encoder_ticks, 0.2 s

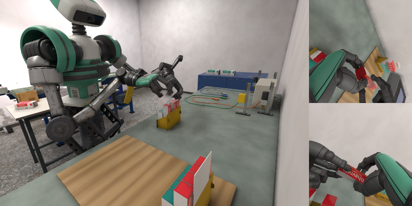R joints 11 16 -43 131 -46 -79 63, 467 -79 196, 68 -2 -73, 69 -32 65, 26, tips 15 26 124, 24 67 126, 6 67 126, -10 43 56, -22 42 51. L joints 36 34 -39 108 70 -55 105, 485 -33 195, -7 -99 -9, -67 -2 74, 24, tips 15 -27 124, 24 -66 125, 6 -66 125, -10 -40 59, -21 -40 53. Torso joints 332. Base. Camera 590 -684 376, -27 90 -33, 96 27 -5
2171,2232,1560,3543,1521,1154,2764,26,15,26,124,24,67,126,6,67,126,-10,43,56,-22,42,51,2457,2435,1603,3280,2845,1425,3246,24,15,-27,124,24,-66,125,6,-66,125,-10,-40,59,-21,-40,53,332,0,0,2048

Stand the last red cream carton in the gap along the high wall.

2171,2229,1558,3551,1520,1147,2756,29,15,25,124,24,70,126,6,70,126,-10,44,55,-22,42,51,2456,2435,1603,3280,2845,1425,3246,9,16,-36,122,23,-62,124,6,-62,124,-10,-41,57,-21,-40,53,333,0,0,2048
